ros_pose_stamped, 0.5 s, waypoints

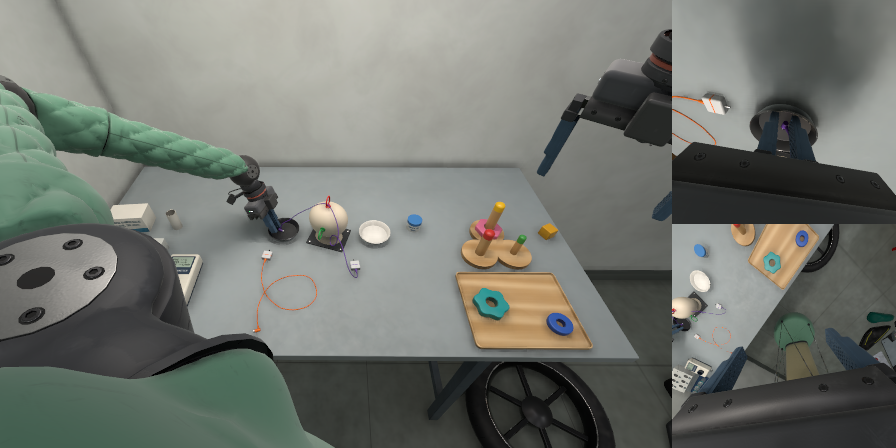R 543 13 537, 0 0 -100, 0 -100 0, 110. L 528 664 24, 7 -35 -93, 91 41 -8, 16. Camera 123 59 777, 52 45 -73, 65 -76 0
right_pose: {position: {x: 0.5434, y: 0.0129, z: 0.5373}, orientation: {x: 1.000, y: 0.000, z: -0.001, w: 0.001}}
right_gripper: {position: 0.1100}
left_pose: {position: {x: 0.5278, y: 0.6636, z: 0.0245}, orientation: {x: 0.528, y: 0.830, z: -0.129, w: 0.126}}
left_gripper: {position: 0.0158}

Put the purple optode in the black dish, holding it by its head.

right_pose: {position: {x: 0.5433, y: 0.0128, z: 0.5373}, orientation: {x: 1.000, y: 0.000, z: -0.001, w: 0.001}}
left_pose: {position: {x: 0.5257, y: 0.6721, z: 0.0827}, orientation: {x: 0.528, y: 0.830, z: -0.129, w: 0.126}}
left_gripper: {position: 0.0498}
